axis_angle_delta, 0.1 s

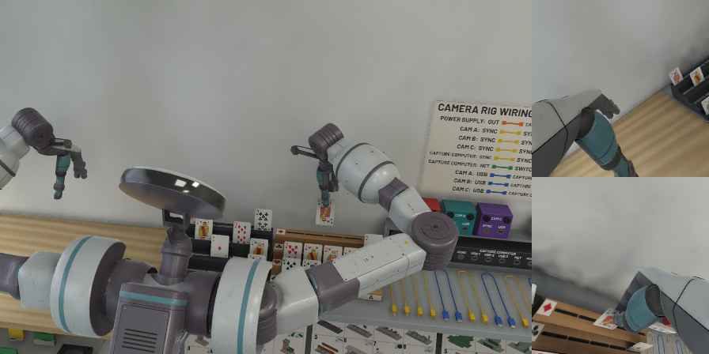R 737 -311 228, -17 -7 -98, 97 -16 -15, 0, tips 21 47 154, 25 63 155, 9 54 86. L 490 450 305, 0 0 -100, -100 0 0, 119, tips 21 14 152, 30 -130 154, 6 -130 154. Camera -953 -417 1117, 88 16 -44, 20 -98 4

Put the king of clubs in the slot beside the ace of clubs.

right position: -0.6 -5.1 -1.9; rotation: -0.07 1.00 -0.01 0.6; thumb: 0.1 0.5 -0.1; index: 0.1 -0.2 0.0; middle: 0.0 0.0 0.0
left rotation: 0.82 0.50 0.29 0.1
